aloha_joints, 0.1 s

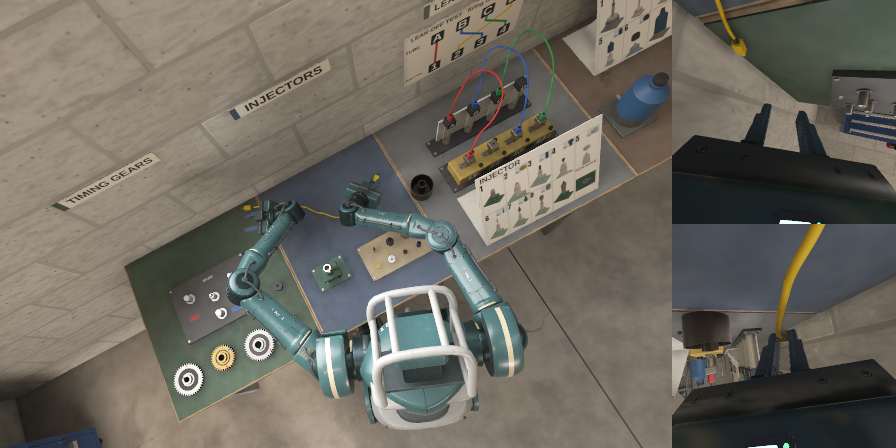R joints 86 -15 -105 51 42 -89 -74, 623 35 81, 69 -45 -57, 54 84 -1, 14. L joints 103 45 -126 85 51 -97 -55, 540 479 106, 13 85 -51, -99 15 0, 36. Torso joints 346. Base. Camera 39 36 1535, 30 10 -95, -13 -98 -14
[1.792, 0.788, -2.200, 1.481, 0.888, -1.689, -0.960, 0.32, 1.494, -0.261, -1.840, 0.892, 0.728, -1.558, -1.296, 0.12, 0.346, 0.000, 0.000, 0.000]

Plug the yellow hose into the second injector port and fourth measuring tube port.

[1.680, 0.655, -2.169, 1.212, 0.889, -1.571, -1.023, 0.32, 1.494, -0.260, -1.840, 0.892, 0.728, -1.558, -1.296, 0.00, 0.346, 0.000, 0.000, 0.000]
